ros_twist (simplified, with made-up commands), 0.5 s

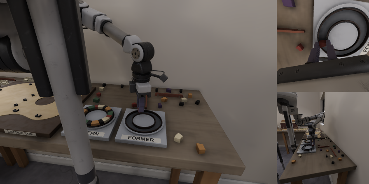R 340 -340 906, 1 0 -100, -100 -8 -1, 20. Base. Camera -157 -253 1220, 89 -14 -44, -14 -99 2

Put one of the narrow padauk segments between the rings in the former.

twist: {linear: {x: 0.000, y: 0.000, z: -0.015}, angular: {x: 0.00, y: 0.00, z: 0.00}}
gripper: {position: 0.030}
cmd_vel: {linear: {x: 0.000, y: 0.000}, angular: {z: 0.000}}
